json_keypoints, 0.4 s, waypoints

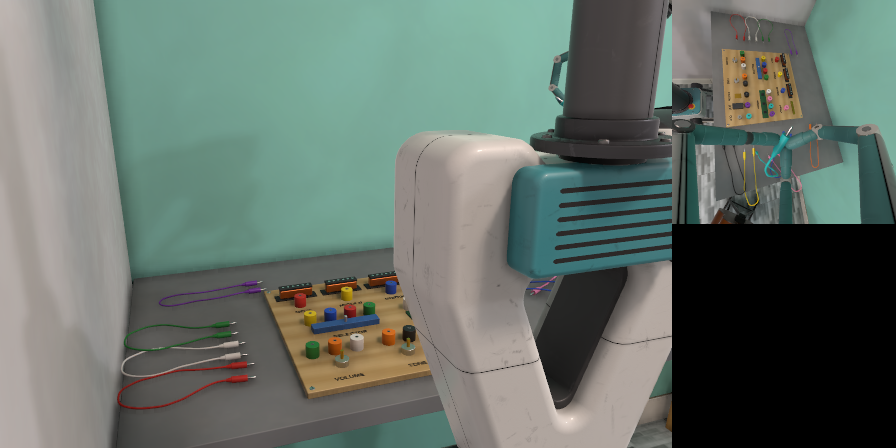R 533 -413 388, 33 46 -83, 81 -59 0, 5, tips 0 -12 166, 4 6 165, -5 6 165. Base. Camera -292 259 516, 91 -28 -31, -29 -96 -1
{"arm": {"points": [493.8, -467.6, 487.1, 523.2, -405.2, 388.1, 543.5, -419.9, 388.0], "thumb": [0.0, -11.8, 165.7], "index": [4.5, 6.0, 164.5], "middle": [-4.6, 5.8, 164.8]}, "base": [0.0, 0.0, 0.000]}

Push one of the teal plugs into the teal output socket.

{"arm": {"points": [508.1, -407.1, 413.9, 508.4, -383.6, 295.8, 526.4, -392.2, 295.8], "thumb": [0.0, 2.3, 157.7], "index": [-5.4, -7.7, 155.6], "middle": [6.5, -6.0, 153.8]}, "base": [-0.1, -0.1, 0.000]}
